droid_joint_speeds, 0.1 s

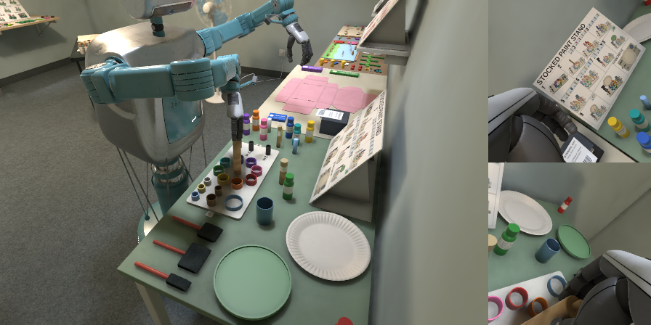R joints 112 2 -99 112 88 -114 165, 396 -37 940, 0 -1 -100, 52 -85 1, 20, tips 15 29 124, 22 64 125, 4 65 125. L joints 115 88 -77 117 94 -78 14, 449 384 1072, 0 0 -100, -96 29 0, 43, tips 15 -18 124, 21 -76 126, 4 -77 125. Torso joints 237. Base. Camera 777 -722 1419, -37 70 -61, 89 45 -1

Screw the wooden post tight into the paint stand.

[0.22, 0.00, -0.19, 0.15, -0.03, 0.30, -0.22, 0.78, -0.005, -0.045, 0.010, 0.005, 0.035, 0.010, 0.000, 0.020, 0.005, -0.02, 0.00, -0.02, 0.00, -0.01, 0.03, 0.00, 0.55, 0.000, 0.000, 0.000, 0.000, 0.000, 0.000, 0.000, 0.000, 0.000, 0.008, 0.000, 0.000, 0.00]
